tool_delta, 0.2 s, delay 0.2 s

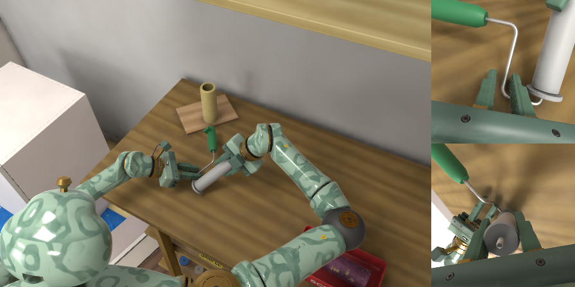R -27 901 674, -59 79 17, 62 58 -53, 35. L -120 971 709, 84 51 20, 22 1 -97, 21. Base. Camera 1778, -4 76 65, 100 6 0

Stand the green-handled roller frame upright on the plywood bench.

R468461497467530482490 L500500500500500500500 B500500500
